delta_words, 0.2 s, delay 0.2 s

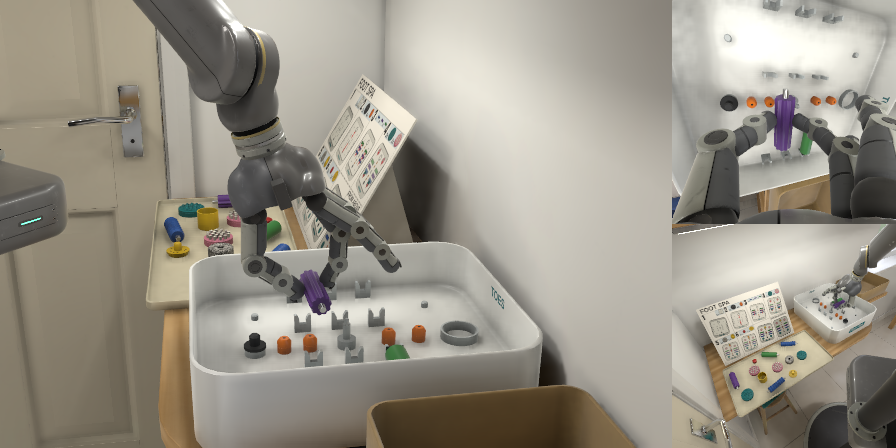R -33 407 936, 29 95 7, 93 -30 20, 19, tips 0 -22 176, 30 97 176, 0 21 178, -30 98 175. Base. Camera 539, 0 34 94, 100 0 0

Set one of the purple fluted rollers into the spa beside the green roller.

R right 53 down 22 near 75 cw 2 tipright 1 close 14t500509497i500500500m500486495r500498501 B500500500
